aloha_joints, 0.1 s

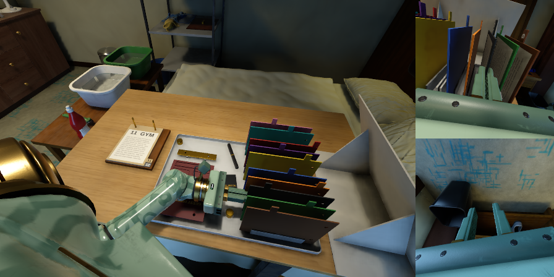R joints -21 19 -15 46 128 28 -72, 23 -443 456, 10 -41 -91, 79 59 -18, 30. L joints -8 15 -2 106 121 -66 108, 399 115 874, 48 -88 -1, -88 -48 0, 2. Torso joints 324. Base. Head 39 46. Camera 134 51 1361, 54 44 -72, 63 -78 0
[-0.145, 0.256, -0.029, 1.859, 2.117, -1.145, 1.881, 0.02, -0.367, 0.323, -0.263, 0.811, 2.241, 0.484, -1.248, 0.27, 0.324, 0.000, 0.000, 0.000, 0.681, 0.802]

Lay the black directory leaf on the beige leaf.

[-0.159, 0.289, -0.023, 1.930, 2.105, -1.117, 1.935, 0.00, -0.367, 0.323, -0.263, 0.810, 2.241, 0.483, -1.248, 0.27, 0.324, 0.000, 0.000, 0.000, 0.679, 0.803]
